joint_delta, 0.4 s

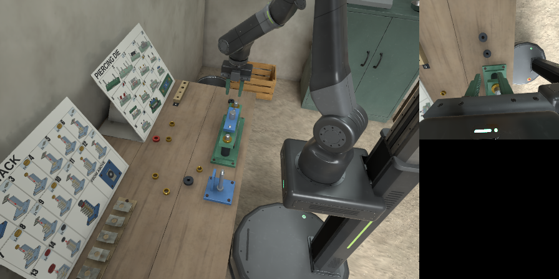R joints 32 33 101 0 46 -118, 377 -280 123, 0 0 -100, -100 8 0, 38. Torso joints 465. Base. Camera 381 665 775, 6 -71 -70, -99 -14 6

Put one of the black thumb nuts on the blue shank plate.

R576616420496461428500 B500500500
